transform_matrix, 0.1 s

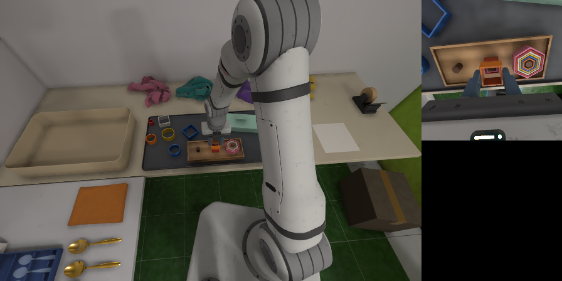R 435 221 880, 0 0 -100, 25 -97 0, 38. Camera -6 163 1559, 55 10 -83, 18 -98 0
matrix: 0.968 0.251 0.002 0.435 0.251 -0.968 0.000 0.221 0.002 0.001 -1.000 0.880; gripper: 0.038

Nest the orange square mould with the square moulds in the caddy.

matrix: 0.966 0.259 0.002 0.435 0.259 -0.966 0.000 0.221 0.002 0.001 -1.000 0.876; gripper: 0.027
